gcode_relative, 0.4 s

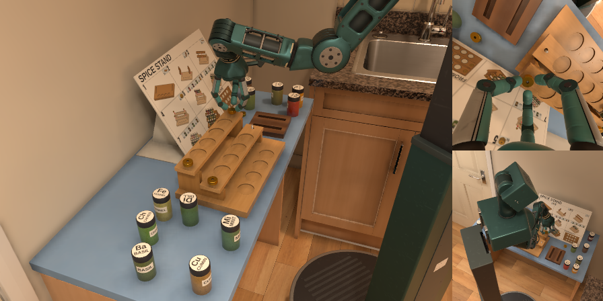R 400 305 134, 0 0 -100, -73 68 0, 25, tips 0 -20 151, 20 12 152, -17 10 152. Base. Camera -496 797 680, 73 -38 -57, -48 -88 -3

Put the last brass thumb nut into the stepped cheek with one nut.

G91 G1 X-0.3 Y0.1 Z11.6 A0.0 B0.0 C0.0 S29.7
M100 (thumb) 0.0 -1.3 0.6
M100 (index) -1.0 -0.2 0.1
M100 (middle) -2.5 1.7 0.3
